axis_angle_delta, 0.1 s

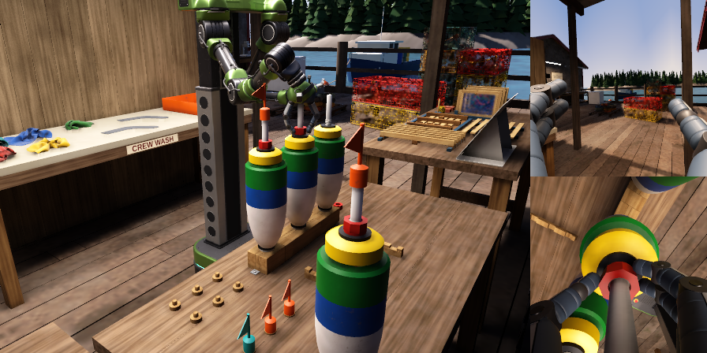R 701 -458 423, -1 0 -100, -82 -57 1, 36, tips 0 -28 146, 12 23 147, -12 28 147. L 176 439 471, -39 84 38, 88 46 -12, 108, tips 0 63 145, 12 -62 147, -12 -62 146. Base. Camera 1429 -1552 726, -59 73 -34, 78 62 -1

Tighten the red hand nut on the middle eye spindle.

right position: 0.0 0.0 -0.1; rotation: 0.00 -0.01 -1.00 35.0; gripper: 1.9; thumb: 0.0 1.4 -0.4; index: 0.0 -0.5 -0.2; middle: 0.0 -1.1 -0.3
left position: 0.0 0.0 0.0; gripper: 10.8; thumb: 0.0 0.1 0.0; index: 0.0 0.0 0.0; middle: 0.0 -0.1 0.0
base: 0.0 0.0 0.0
